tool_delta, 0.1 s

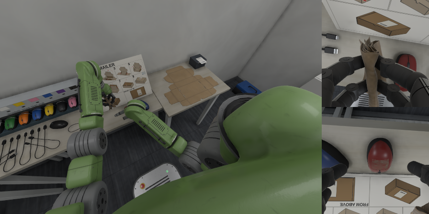R -190 615 382, -32 81 49, -83 0 -55, 76, tips 18 -43 146, 18 49 147, -18 95 135, -18 -71 147. L -329 566 424, -6 99 9, 81 0 58, 1, tips 19 1 147, 18 -16 146, -18 -12 147, -18 6 147. Base. Camera 1488, 0 83 56, 100 0 0

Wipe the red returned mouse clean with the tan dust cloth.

R500501500500500500501t500500500i500500501m500500500r500500500 L500499500500500500499t499477486i500533483m500533481r500467479 B500500500
